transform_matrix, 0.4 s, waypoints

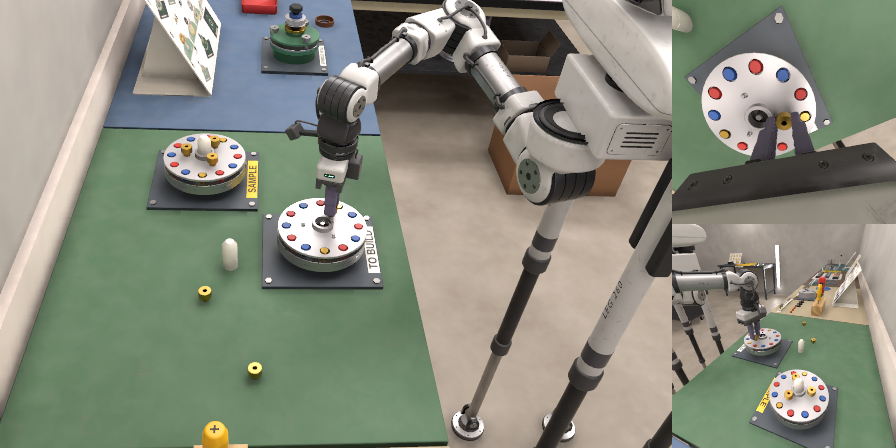R 617 -55 952, 0 0 -100, -28 -96 0, 21. Base. Camera 743 895 1729, -11 -75 -65, -99 7 8
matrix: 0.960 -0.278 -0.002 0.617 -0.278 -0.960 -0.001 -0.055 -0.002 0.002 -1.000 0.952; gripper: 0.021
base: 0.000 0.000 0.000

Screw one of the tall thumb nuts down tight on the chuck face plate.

matrix: 0.928 -0.373 -0.003 0.617 -0.373 -0.928 -0.001 -0.055 -0.002 0.002 -1.000 0.952; gripper: 0.000
